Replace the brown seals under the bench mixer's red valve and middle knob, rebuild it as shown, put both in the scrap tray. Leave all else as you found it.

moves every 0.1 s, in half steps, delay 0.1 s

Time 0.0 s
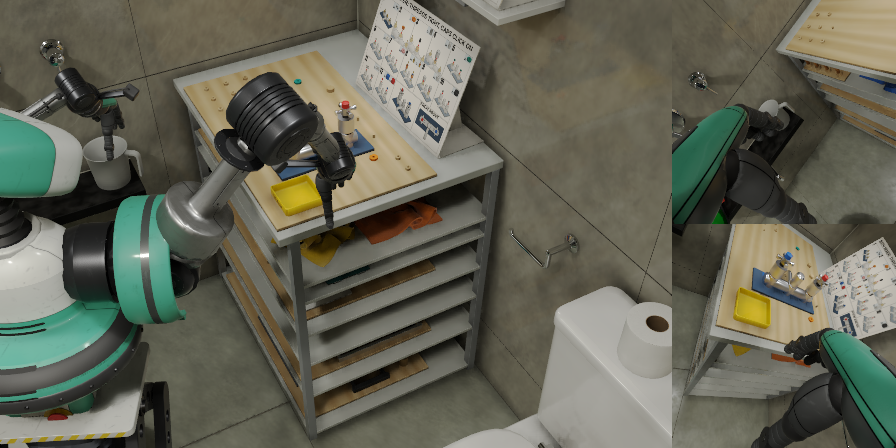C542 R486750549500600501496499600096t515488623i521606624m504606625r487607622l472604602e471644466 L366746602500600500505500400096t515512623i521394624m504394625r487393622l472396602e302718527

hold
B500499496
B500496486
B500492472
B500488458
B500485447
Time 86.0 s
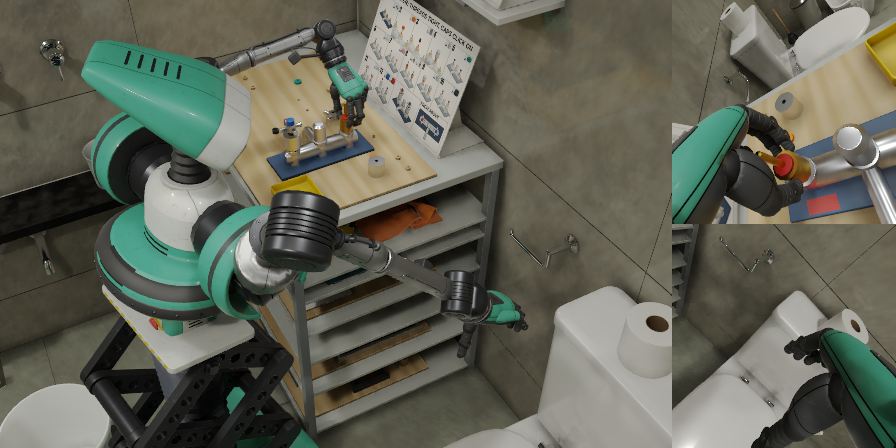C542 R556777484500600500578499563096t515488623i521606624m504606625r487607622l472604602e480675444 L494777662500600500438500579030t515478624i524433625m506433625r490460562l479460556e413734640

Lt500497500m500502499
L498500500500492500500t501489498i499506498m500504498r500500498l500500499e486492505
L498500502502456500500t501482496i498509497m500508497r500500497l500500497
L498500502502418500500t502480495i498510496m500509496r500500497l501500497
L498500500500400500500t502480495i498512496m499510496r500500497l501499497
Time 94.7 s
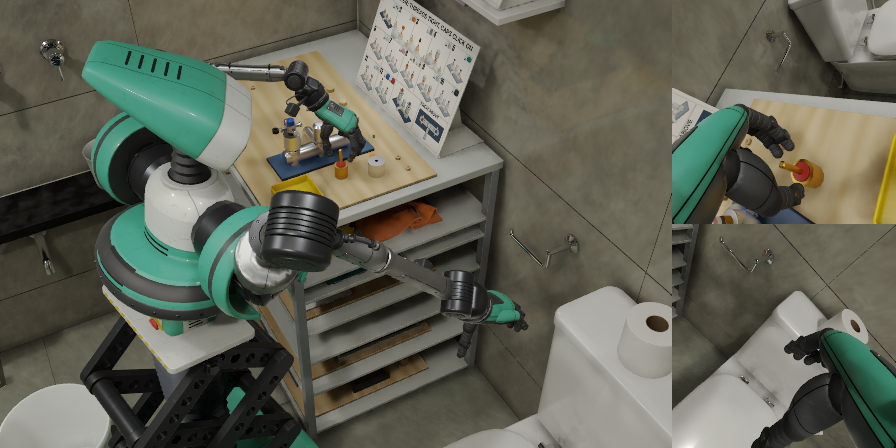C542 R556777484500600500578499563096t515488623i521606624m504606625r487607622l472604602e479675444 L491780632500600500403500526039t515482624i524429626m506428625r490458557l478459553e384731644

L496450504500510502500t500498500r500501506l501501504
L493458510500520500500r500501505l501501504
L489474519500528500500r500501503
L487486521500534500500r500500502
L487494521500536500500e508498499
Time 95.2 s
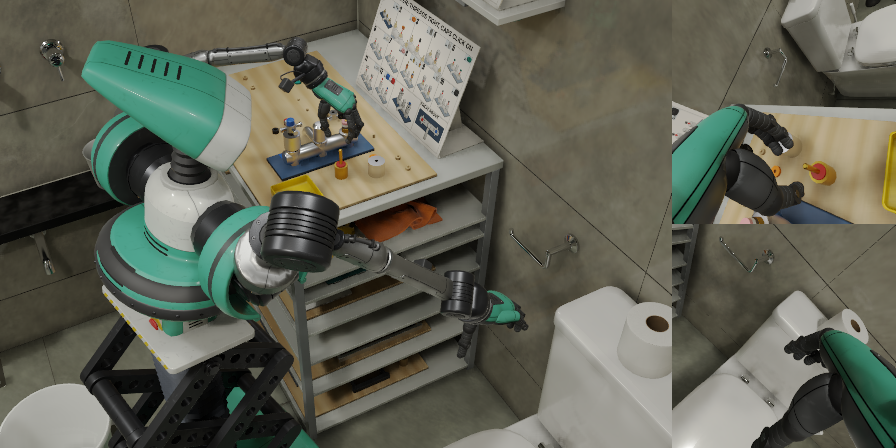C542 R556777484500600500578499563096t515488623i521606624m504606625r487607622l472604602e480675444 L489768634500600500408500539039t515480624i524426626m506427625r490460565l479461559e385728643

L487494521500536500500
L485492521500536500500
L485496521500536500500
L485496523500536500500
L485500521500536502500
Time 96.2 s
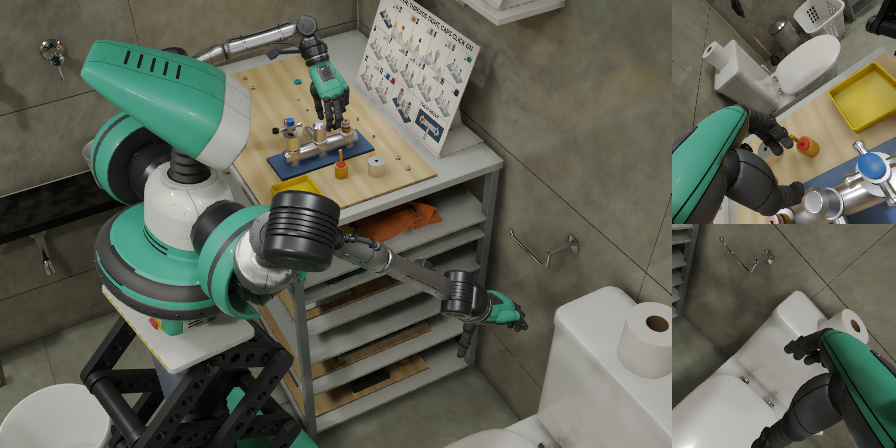C542 R556777484500600500578499563096t515488623i521606624m504606625r487607622l472604602e480674444 L481767646500600500454500589039t515480624i524426626m506427625r490460566l479461560e396730643

L487500521500536500500
L485500521502536500500
L485502519502536500500
L489524515500528502500
L493546510500516502500
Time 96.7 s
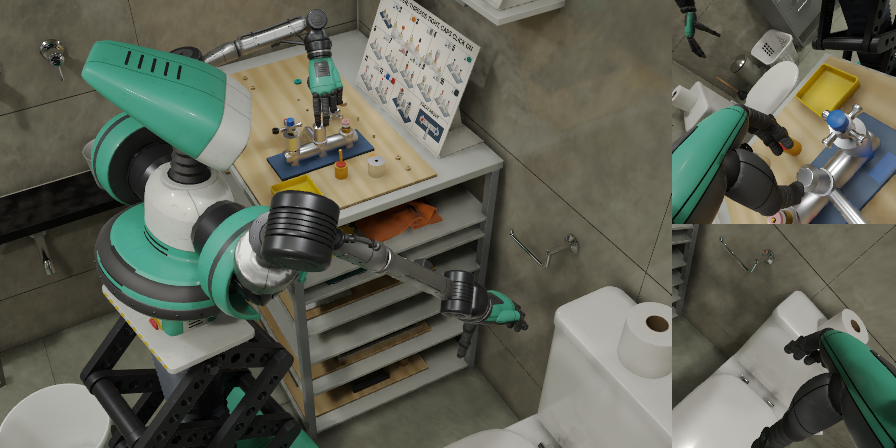C542 R556777484500600500578499563096t515488623i521606624m504606625r487607622l472604602e480675444 L478767651500600500486500599039t515480624i524426626m506427625r490460566l479461560e405729642

L496548506
L498538502502502500500
L500520500
L500506498500500500500
hold
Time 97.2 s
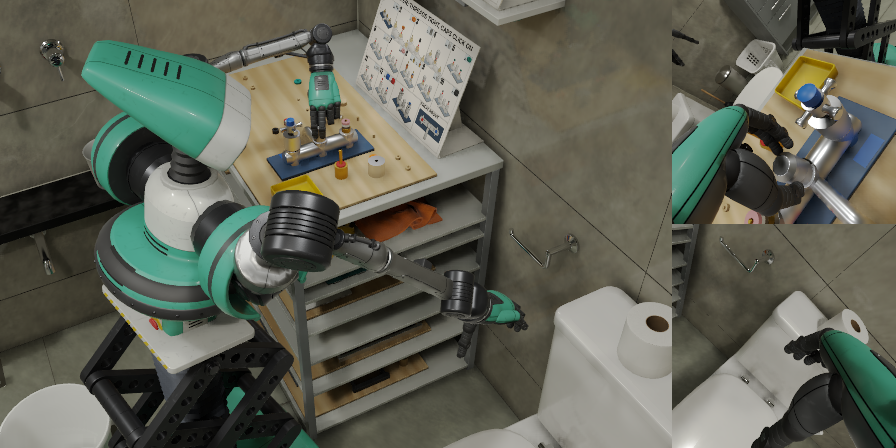C542 R556777484500600500578499563096t515488623i521606624m504606625r487607622l472604602e480675444 L477777653500600500494500600039t515480624i524426626m506427625r490460566l479461560e406733641

L500498500
Lt500497500i500505500m500503500
L502498500t500495500i500507500m500505500
Lt500495500i500507500m500505500
Lt500501500i500507500m500505500
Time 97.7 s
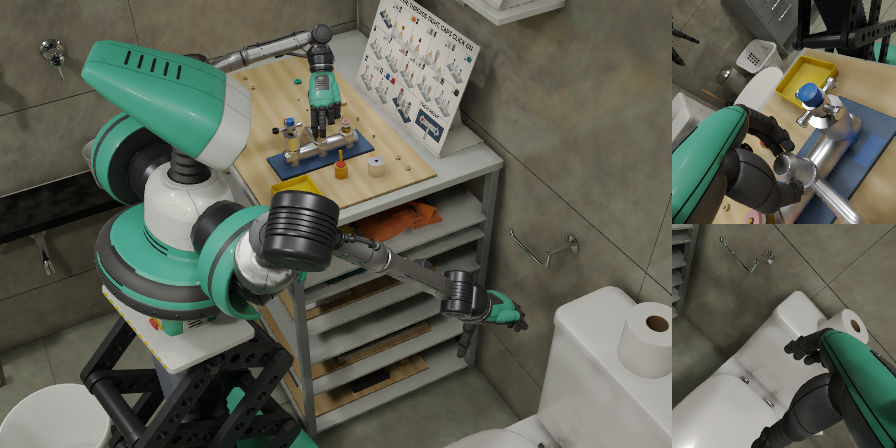C542 R556777484500600500578499563096t515488623i521606624m504606625r487607622l472604602e480675444 L477777653499600500494500600032t515478625i524432626m506430625r490460566l479461560e407733641

Lt500501500i500507500m500505500
Li500503500m500505500
Li500501499m500506500
Lt500496499i500505498m500501499
Lt501484497i499511497m499506497r500500498l500500499
Lt502474493i498515496m499510495r500500497l500500497
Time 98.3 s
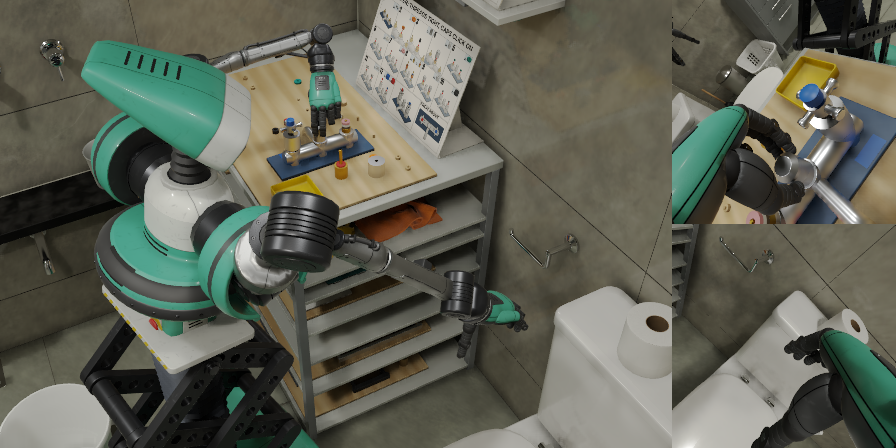C542 R556777484500600500578499563096t515488623i521606624m504606625r487607622l472604602e480675444 L477777653499600500494500600028t515479625i524437626m507436626r490460566l479461560e407733641

Lt502474492i497515495m499511495r500500497l501500497
Lt502473492i496516495m500512495r500500497l501499497
Lt502470490i496518493m500513494r500500497l501499497
Lt502467488i496520492m500515493r500500497
L500500500500498500500r500500497l500500498
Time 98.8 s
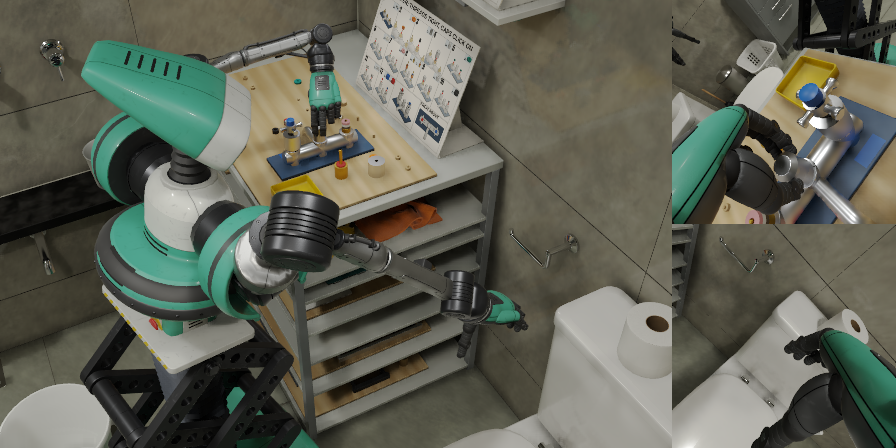C542 R556777484500600500578499563096t515488623i521606624m504606625r487607622l472604602e480675444 L477777653499600500494500600025t516477624i524438626m506437625r490460561l479460555e407733641

L502500500500486500500r500499497l500500498
L502498500500474500500l500500498e476494506
L502498500500468500500
L502498500500466498500r499499498l500499499
L502498500500466498500t507467488
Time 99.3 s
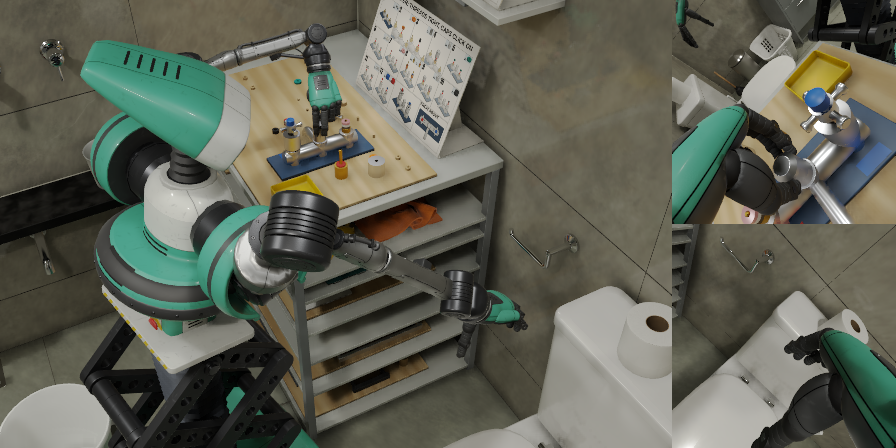C542 R556777484500600500578499563096t515488623i521606624m504606625r487607622l472604602e480675444 L477777653499600500478500598024t512476624i524438626m507436625r490459558l479460552e402733642

L504498502500466500500
L506498502500466500500t512467488i497518493m498517493r500499499l500499499
L506498502502466498500
L506498502502466498500t515467488
L504498502500460498500
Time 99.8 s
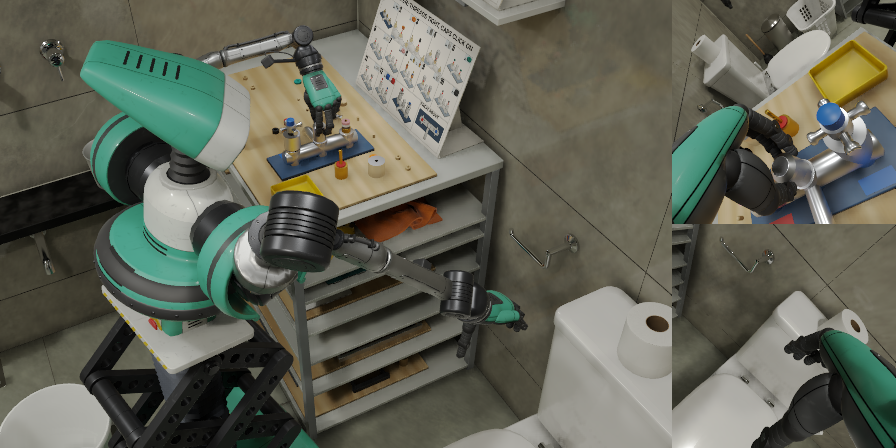C542 R556777484500600500578499563096t515488623i521606624m504606625r487607622l472604602e480675444 L477777653499600500450500586022t508475624i525440625m505437625r490458556l478458551e393734643

L504498502500436500500e438490498
L504500502502410500500t513466487m501515493
L500500500502400500500i495520492m501513494
L498500498500400498500
L500500498500402498500
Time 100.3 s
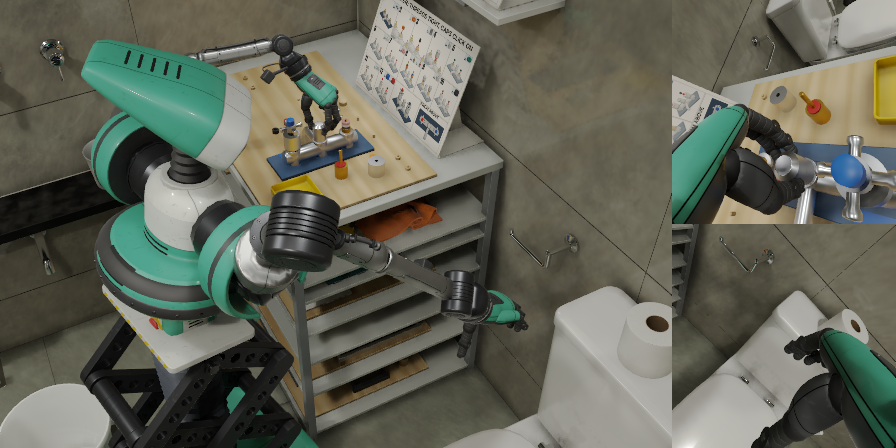C542 R556777484500600500578500563096t515488623i521606624m504606625r487607622l472604602e480675444 L478777654499600501407498538023t517476624i524438626m505439625r490457556l478458551e377732643

L500500496500406500500t504466487
L500500496500406500500
L500500496500404500500e514490503
L500500496500402502500
L500500496500400502500
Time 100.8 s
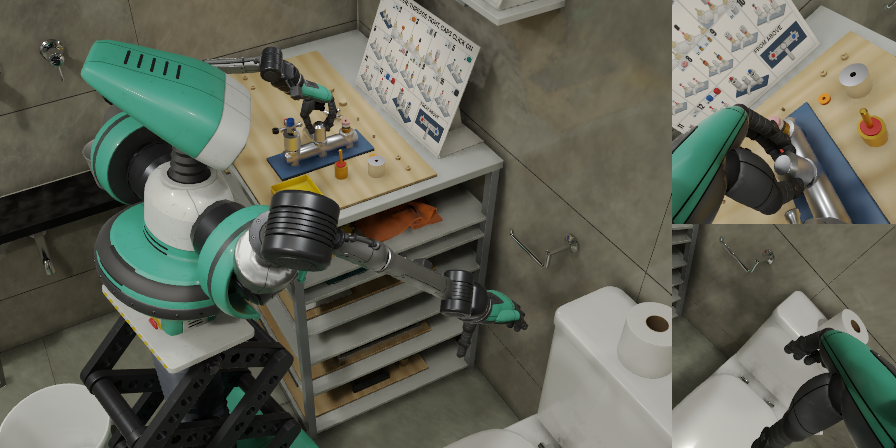C542 R556777484500600500578499563096t515488623i521606624m504606625r487607622l472604602e480675444 L477777654500600500413500450024t516476624i523437626m505438625r490457556l478458551e371730641

L500500496500398502500e575484509
L500500496500398502500
L502500496502428502500
L502500496502470502500t504467488
hold
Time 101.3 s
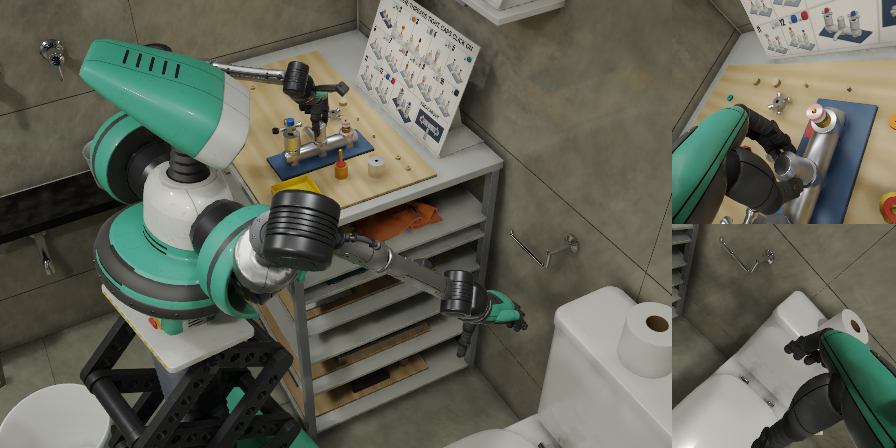C542 R556777484500600500578499563096t515488623i521606624m504606625r487607622l472604602e480674444 L477777654501600500481500402024t516476624i523437626m505438625r490457556l478458551e387727643

hold
L500500500500500500500
hold
hold
hold
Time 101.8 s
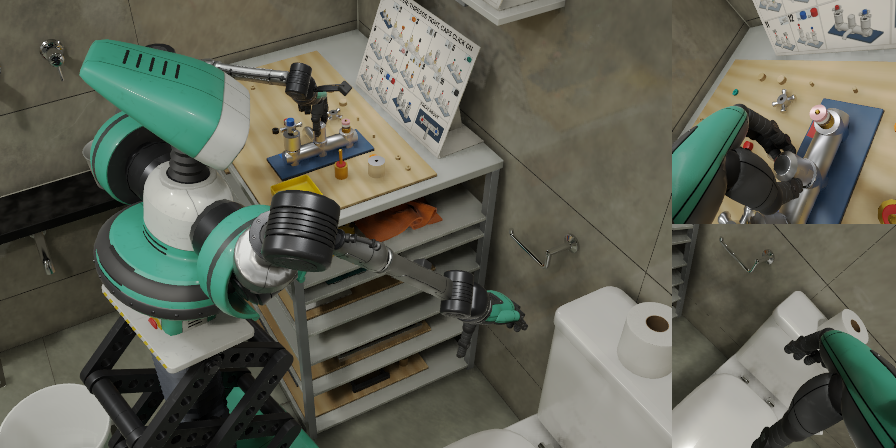C542 R556777484500600500578499563096t515488623i521606624m504606625r487607622l472604602e480674444 L477777654501600501484501401024t515476624i523437626m505438625r490457556l478458551e388728643

hold
L500500500500500500500
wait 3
L502500498498500502500t502479494i499514495m500509496
L504500498498500504500t500496499i500502499m500502499
Lt500501500i499499500m500499500
Lt500501500i499498500m500499500
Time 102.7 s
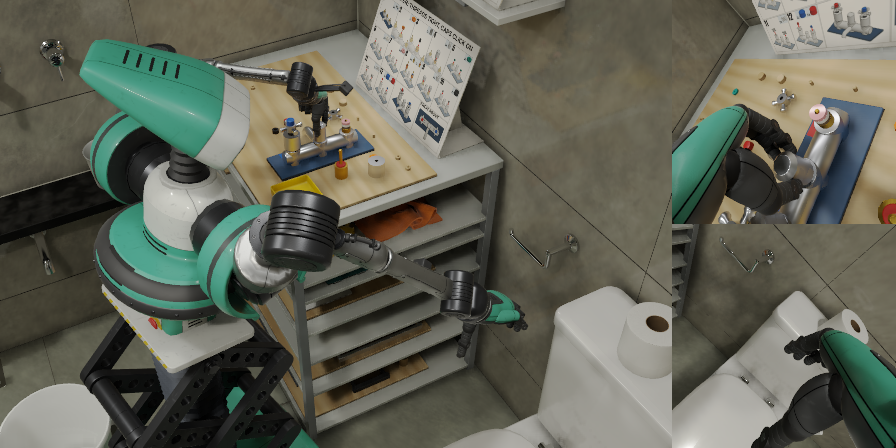C542 R556777484500600500578499563096t515488623i521606624m504606625r487607622l472604602e480674444 L477777654500600500484500401026t514477624i524436626m505437625r490457556l478458551e389728643

Lt501501500i499498500m500498500
L500500498500506500500t501502500i499498500m500498500
L500500498500546500500t501504500i500493500m501495500r500501502l500501502
L502500498498588500500t500501500i500495499m501495499r500501504l500501503
L500500498498608500500t500498500i501498499m501497499r500503505l501503504
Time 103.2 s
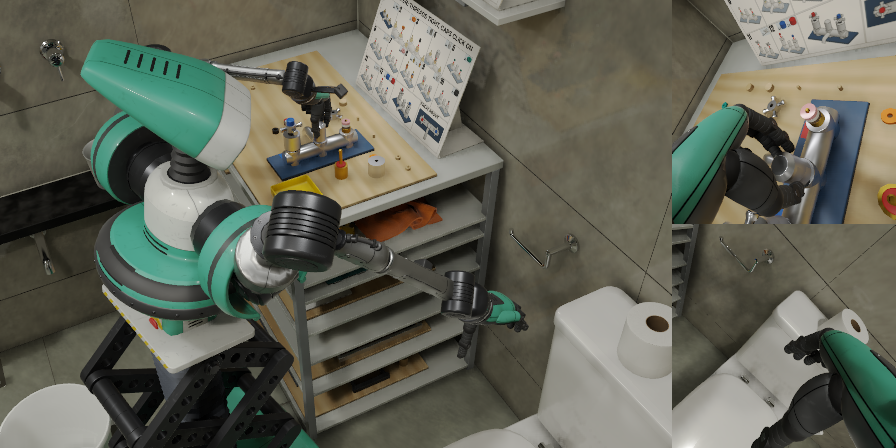C542 R557778484500600500578500563096t515488623i521606624m504606625r487607622l472604602e480674444 L478777654499600500461500408035t515481624i523430626m505431626r490458557l478459552e385728643

L498498498500610498500t500496500m501499500r500501506l501501505e429504488
L498498500500604498500
L500498500500596498500m500501500r500499503l500500503
L500498502498592498500r500500502
L500498502498592498500r500500502l500500502
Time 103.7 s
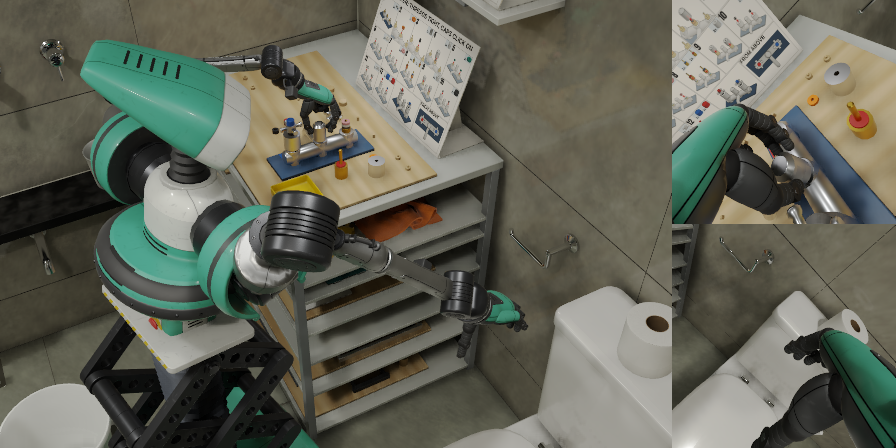C542 R556777484500600500578499563096t515488623i521606624m504606625r487607622l472604602e480674444 L478777653498600500402498479033t515478624i524430625m506430625r490459564l478461558e371730641

L500498500498596498500
L500500500498602498500t499498500r500500501e557506510
L500500500498608498500
L500498500498612498500t499497500
L500500498498612500500e608502499
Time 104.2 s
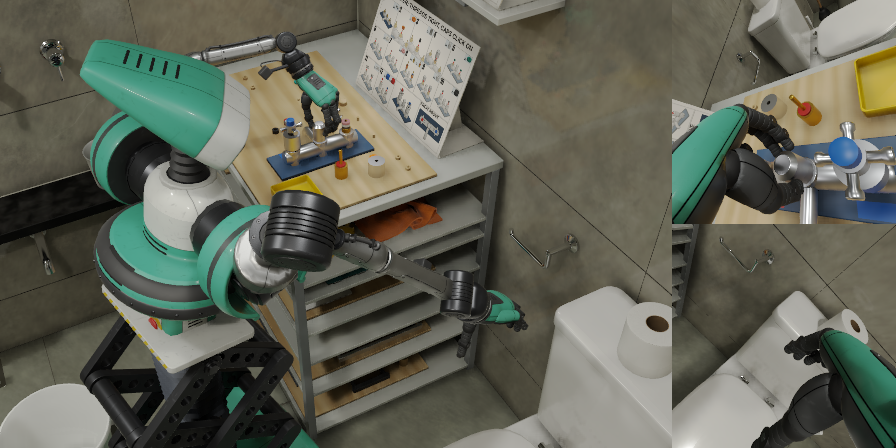C542 R556777484500600500578499563096t515488623i521606624m504606625r487607622l472604602e480674444 L477777653499600501426499567033t515477625i524430625m506430625r490460566l478461560e382732643

L500500498500612500500
L500498498500598502500
L500498496498558502500
Lt499498499
hold
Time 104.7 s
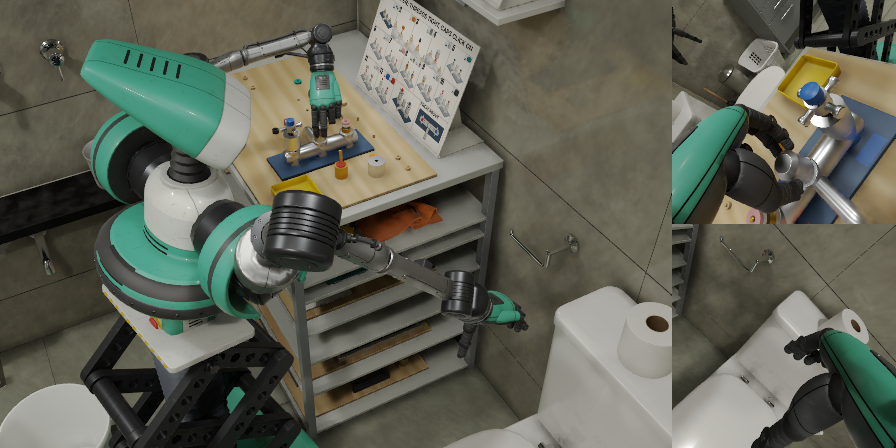C542 R557778484500600500578500563096t515488623i521606624m504606625r487607622l472604602e480674444 L477777653500600499494501600033t515477625i524430625m506430625r490460566l478461560e407732641

hold
Lt500498500i500504500m500503500
Lt501499500i500505500m500504500
Li500505500m500504500
Li500505500m500504500
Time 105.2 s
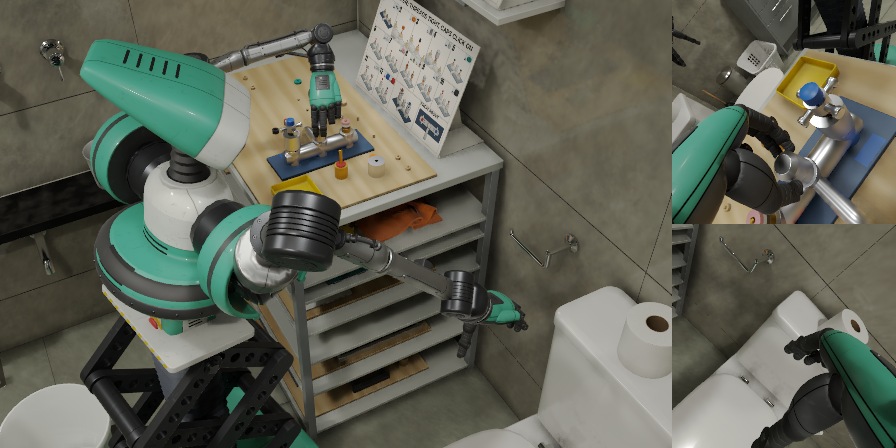C542 R556777484500600500578499563096t515488623i521606624m504606625r487607622l472604602e480674444 L477777653500600500494500600030t515478625i524434625m506433625r490460566l478461560e407732641

Li500501500m500504500
L498500500502492500500m500504500
L500500500502454500500t500497500i500503500m501500500
L500500502500414500500t501489498i499507498m500503498r500500499l501500499e413498516
L498498502500394500500t502482496i499509497m500507497r500500497l501500497
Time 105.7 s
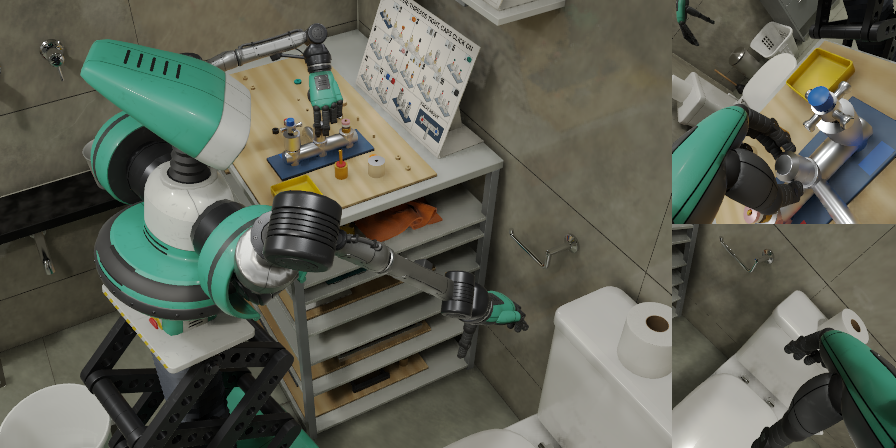C542 R557778484500600500578500563096t515488623i521606624m504606625r487607622l472604602e480674444 L478777653499600501471499596028t513478625i524435626m506436625r490460566l478461560e403733642

L496498502500388498500t504478494i498511496m499509496
L496498500500386498500r500500497l501500497
L498498500500388498500t506479495i498512497m500509497r500500497e411486490
L498498498500396498500l500500498
L498498498500404498500r500500497l500500498
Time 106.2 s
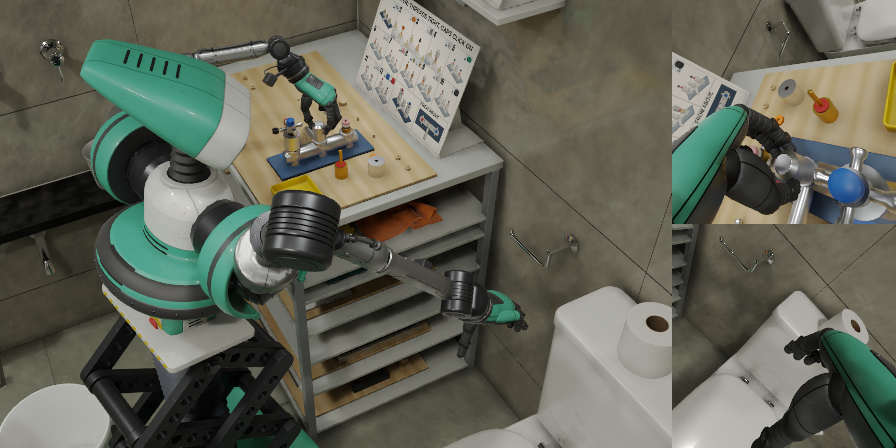C542 R556777484500600500578500563096t515488623i521606624m504606625r487607622l472604602e480674444 L478777654498600501403498524024t512476624i524436626m506437625r490460561l479461555e376731643

L498498498500408498500
L498498498500408498500t507480495i498513496m499510496r500499497l500499498
L498500496500404500500
L500500498500398502500e541488509
L500500498502392502500m500509496r500499498l500499498
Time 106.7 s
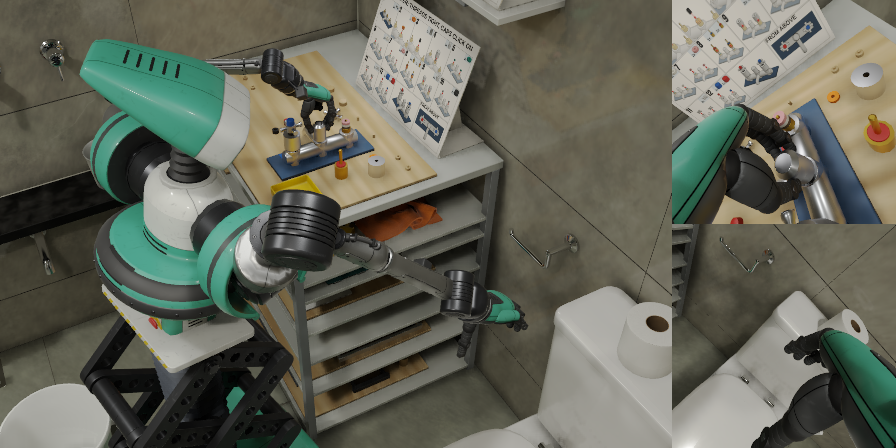C542 R556777484500600500578499563096t515488623i521606624m504606625r487607622l472604602e480674444 L477777654499600499420499440024t513475624i525435626m505437625r490459558l479460553e371729641

L500500498502388502500
L502498500502402500500
L502498500502444502500t506479494m500507497r499498499
L502498500502480502500
hold
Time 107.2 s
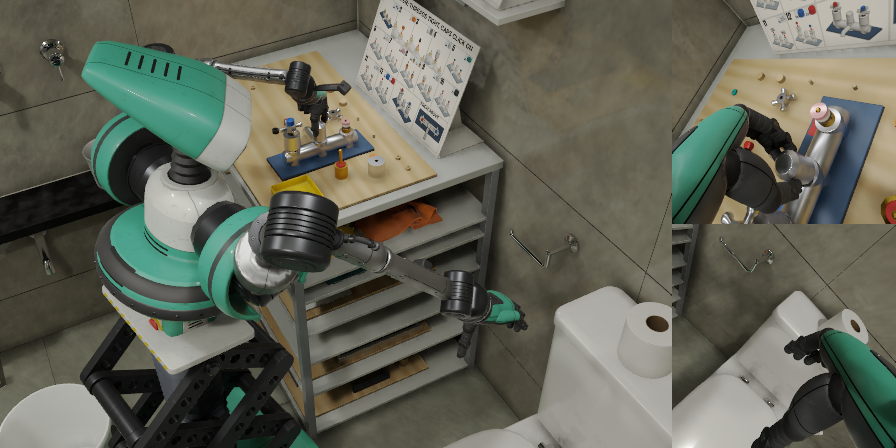C542 R556777484500600500578499563096t515488623i521606624m504606625r487607622l472604602e479675444 L476777654500600500484500401024t514476624i525436626m506438625r490457556l478459551e387727643

hold
L500500500500500500500
hold
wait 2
L504500500t504484496i498510497m500505498
L506500502t501495499i499503499m500502499
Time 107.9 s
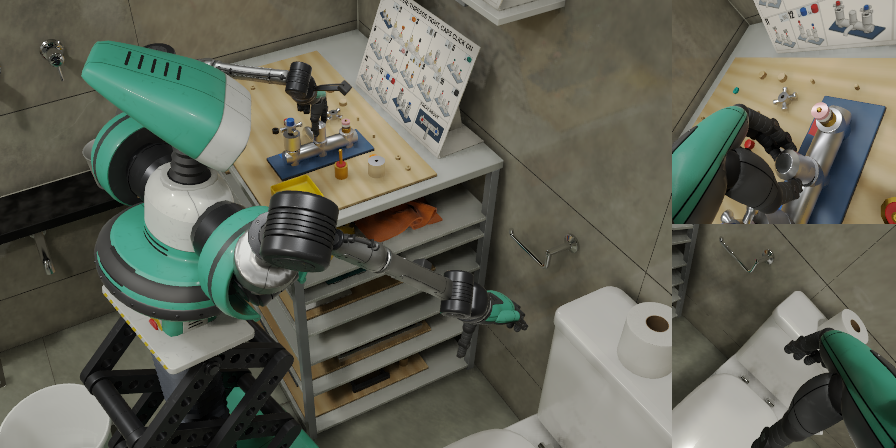C542 R556777484500600500578499563096t515488623i521606624m504606625r487607622l472604602e479675444 L476777654500600500484500401024t515476624i525436626m506438625r490457556l478459551e388728643

Lt500501500i500499500m500499500
L504498500500508500500i500498500
L504500500500548500500t501501500i500498500m500498500
L504500498500588500500t501501500i500497500m500498500
L500500498500606500500t501502500i500497500m500497500
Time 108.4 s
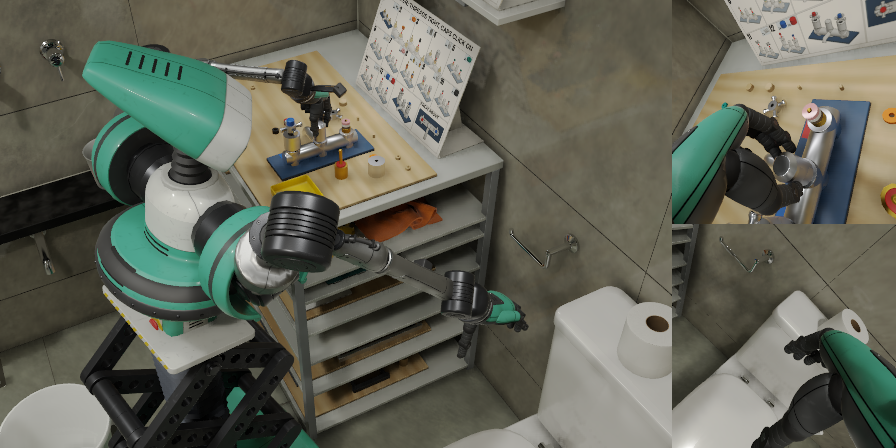C542 R556778484500600500578500563096t515488623i521606624m504606625r487607622l472604602e479675444 L477777654499600500461499408030t514479625i524434626m505435625r490457556l478459551e385728643

L498498498500610498500t500502500e433508488
L500498498500604498500t500501500
L502498498500596498500t500498500i500497500m500498500r500502502l500501502
L500498500498592498500t500497500i500498500r500502504l500501504
L500498500498592498500m501498500r500501504l500501503
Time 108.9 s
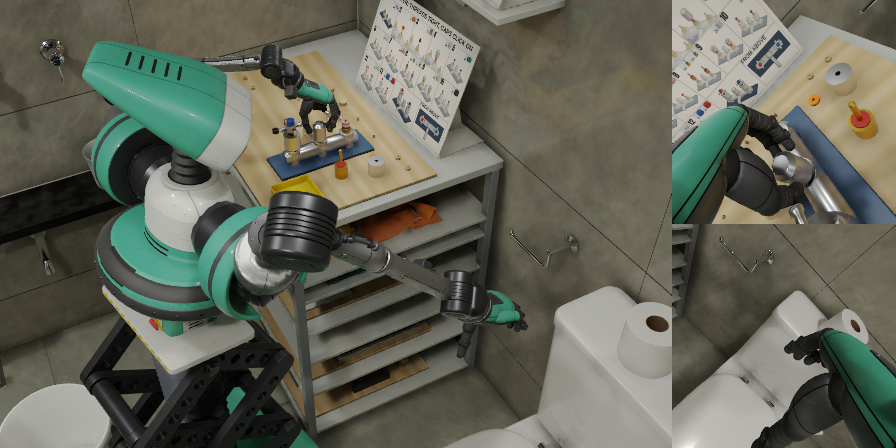C542 R556777484500600500578499563096t515488623i521606624m504606625r487607622l472604602e479675444 L478777654498600501402499479034t514479625i524429626m505432625r490458557l478459552e371730641

L500500500498596498500t500498500l501501505e535502508
L500500500498602500500i499501500r500502503
L500498500498608500500r500502503l501501503
L500500498498612500500r500501503
L500500496498612500500l500500501e606502499
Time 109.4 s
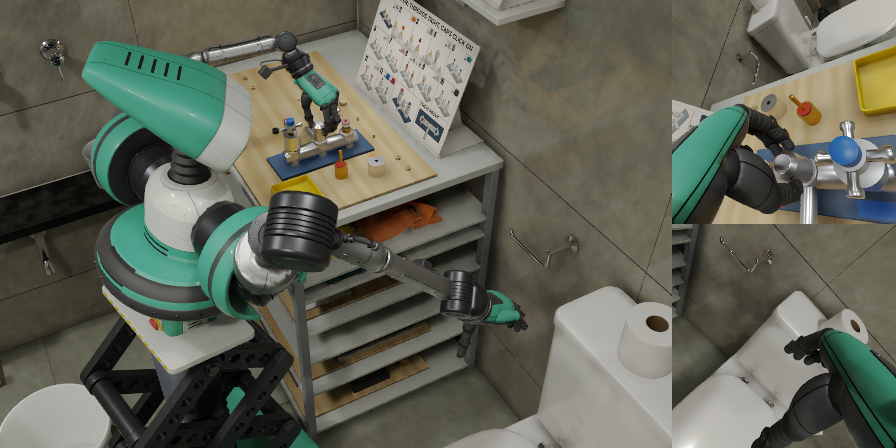C542 R556777484500600500578499563096t515488623i521606624m504606625r487607622l472604602e479675444 L477777654499600501426499568033t515477625i524430626m506430625r490460563l479461558e382732643

L500500496500612500500
L500498498500598502500r500499501
L500500498498556502500t500499500
Lr500500501
Lt501498499
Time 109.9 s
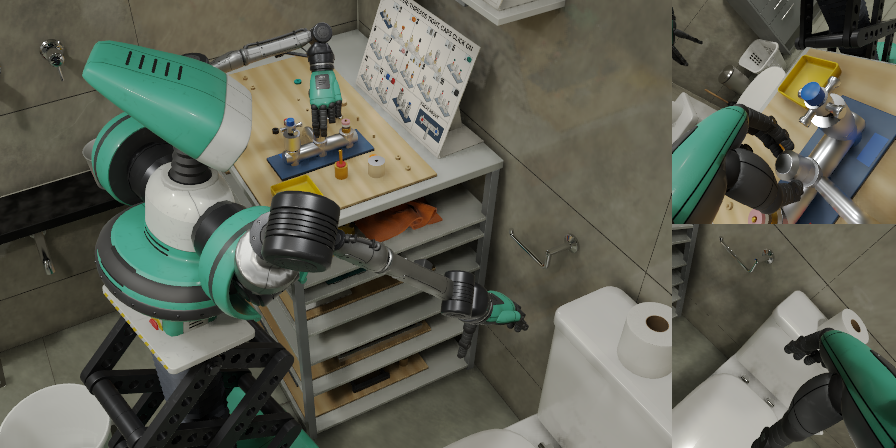C542 R557778484500600500578500563096t515488623i521606624m504606625r487607622l472604602e479675444 L477777653501600499494501600033t515478625i524430626m506430625r490459564l478461559e406733641

L498500498502500502500
hold
hold
Lt500497500
L498498500t500497500
hold
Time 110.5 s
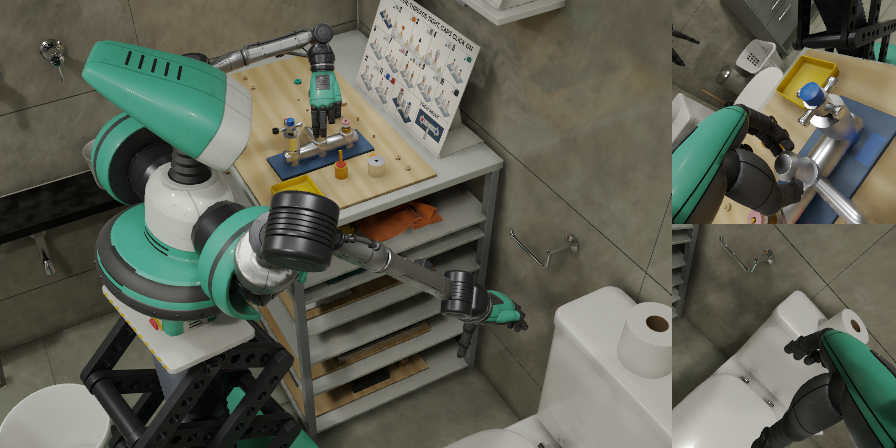C542 R556777484500600500578499563096t515488623i521606624m504606625r487607622l472604602e479675444 L477777653500600500495500600033t515478624i524430626m506430625r490460565l478461559e407733641

L498500498
Lt501497500
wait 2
Li500503499m500501500r500500501l501500501
Lt501498500i500507500m500505500
Lt501499500i500506500r500500501
Li500505500m500505500
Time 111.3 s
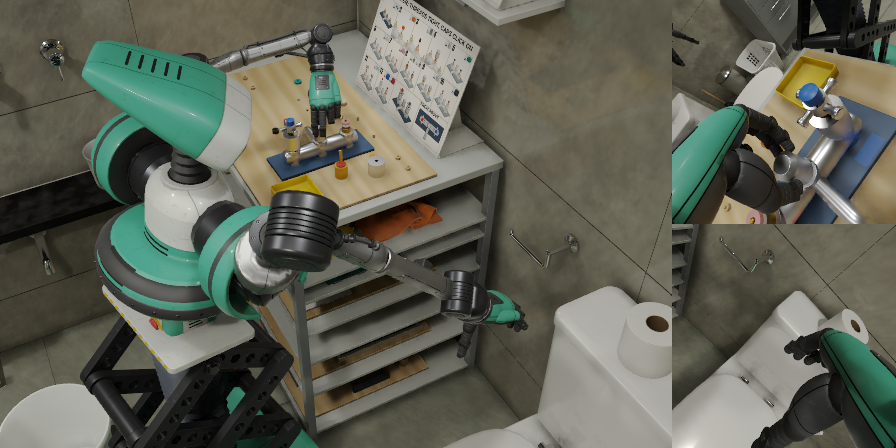C542 R556777484500600500578499563096t515488623i521606624m504606625r487607622l472604602e479675444 L477777653500600500494500600030t515477625i524433625m506432625r490460566l479461559e407733641

Li500500499m500505500
L500500500500492500500m500505500
L500500502500452500500t501490498i499505499m500502499r500500499e455496511
L500500502500412500500t501484496i499509498m500504497r500500497l500500497
L498500502500394500500t502481496i499511498m499506497
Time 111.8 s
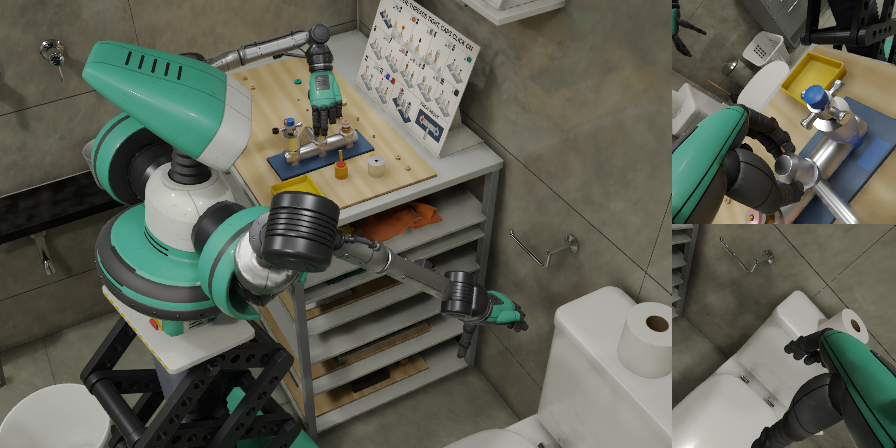C542 R557778484500600500578500563096t515488623i521606624m504606625r487607622l472604602e479675444 L477777653499600500480499598027t514478625i524435625m506437626r490460566l479461560e403732642

L498498500500388498500t504480495i499511497m499508496r500500497l501500497
L498498500500388498500t505479494i498512496m499509496r500500497l501499497e395490495
L498498500500390498500
L498498500500396498500t506479494r500500497l500500498
L498498500500404498500t507480495r500499497l500500498
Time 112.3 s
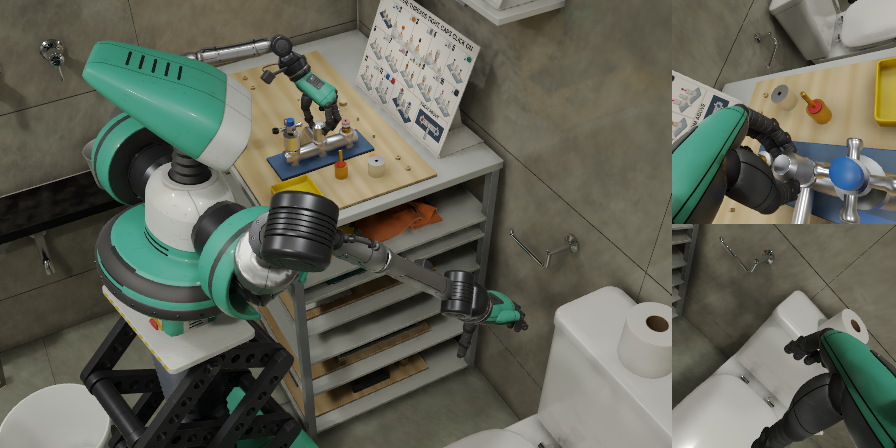C542 R556778484500600500578500563096t515488623i521606624m504606625r487607622l472604602e479675444 L477777654498600500406498534025t512476624i524436625m506436625r490460561l479460555e376731643

L498498498500406498500
L498498498502408500500
L498498498502406500500i498513496r500499498l500499498e516488503
L498500498502398500500
L498500500502390502500
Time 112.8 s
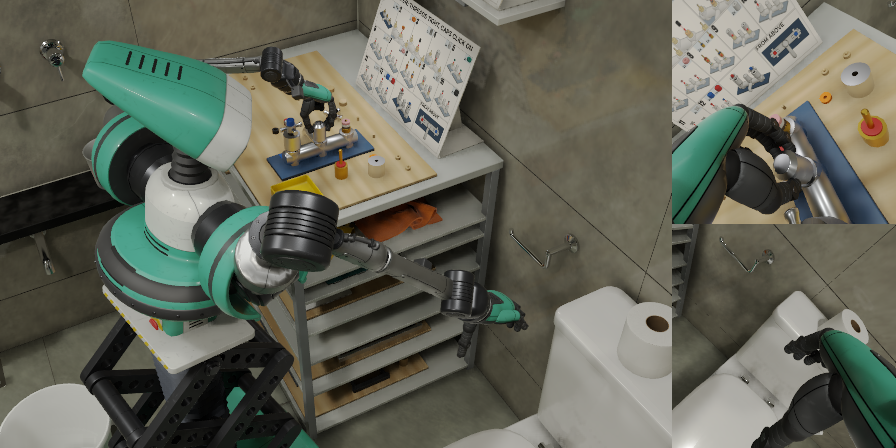C542 R556777484500600500578500563096t515488623i521606624m504606625r487607622l472604602e479675444 L477777654499600499414499448025t513475624i524435626m506436625r490459558l479460552e371729642

L498500500500388502500r499499499l500499499e583486511
L500498500502402500500
L500498500504444502500
L500498500502482502500
Lm500508497r500499500
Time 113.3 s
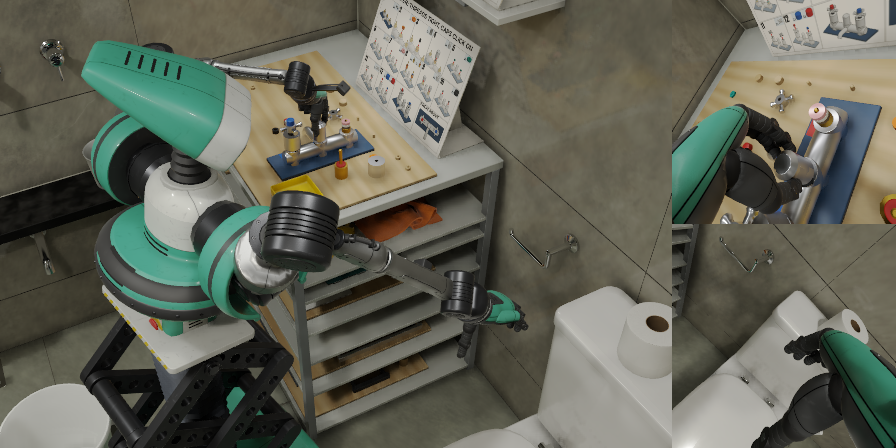C542 R556778484500600500578499563096t515488623i521606624m504606625r487607622l472604602e480675444 L477777654500600500483500401025t514476624i524436626m506437625r490458556l478458551e387727643

Lt504486497i498510497m500505498
hold
hold
L502500500
hold
L502498502t504483496i498511497m500506498
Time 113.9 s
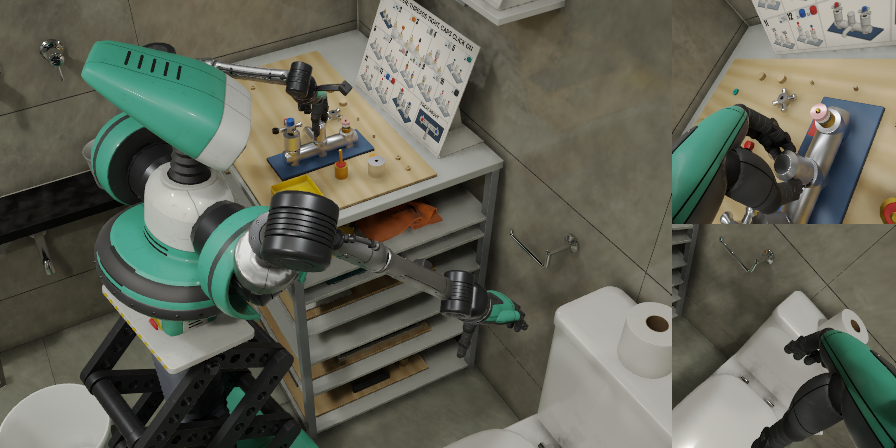C542 R556777484500600500578499563096t515488623i521606624m504606625r487607622l472604602e479675444 L477777654500600500484500401025t515476624i524436626m506437625r490457556l478458550e388727643

Lt504481495i498512496m500507497
Lt504479494i498513496m500508497
Lt504481495i498512496m500507497
Lt502491499i499505499m500503499
Lt501500500i500499500m500499500
Lt500501500i500499500
L502500500t500501500i500498500m500498500
L502500498500532500500t501501500i500498500m500497500
L502500498498578500500t501501500i500497500
L500500498498604500500i500498500e415504491
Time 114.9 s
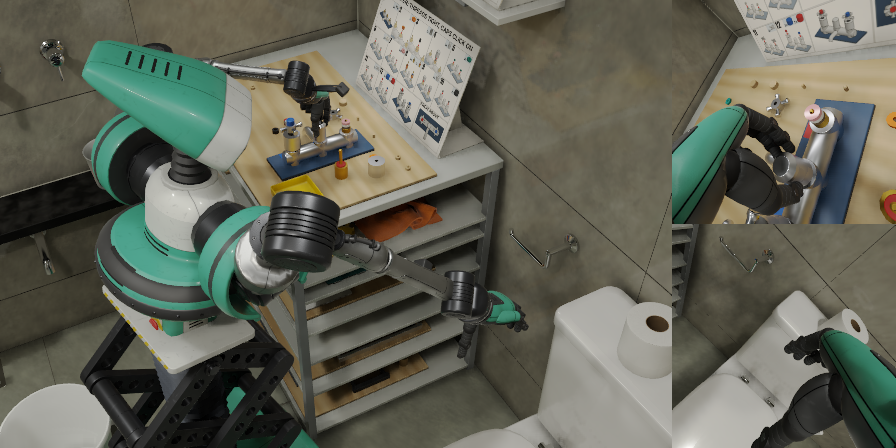C542 R557778484500600500578500563096t515488623i521606624m504606625r487607622l472604602e479675444 L478777654499600500467500406031t514479625i523433626m506434625r490457556l478458550e386727643

Re498504494 L498498498500610498500m500499500
L500498498500606498500t500499500i500498500m500498500r500501502l500501501
L502500498500598498500t500497500m500497500r500502504l500501503
L502498500500594498500r500501503l501503504
L500498500498594498500r500501506l501501505
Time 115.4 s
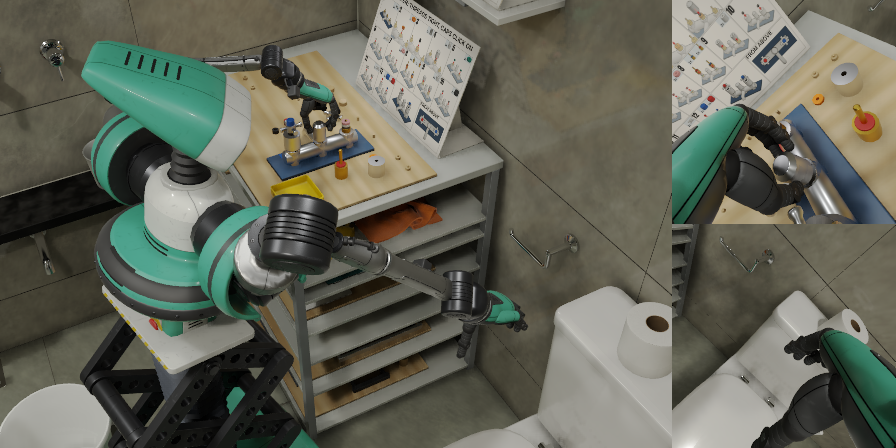C542 R556777484500600500578499563096t515488623i521606624m504606625r487607622l472604602e479675443 L478777654498600501403498474033t515479625i523430626m506431625r490459559l478459553e371730641

L500498498498594498500
L500500498498600498500t500498499r500501503l500500503e547504509
L502500498498608498500r500500501
L502498498498610498500r500500501
L502500496498612500500t500499500
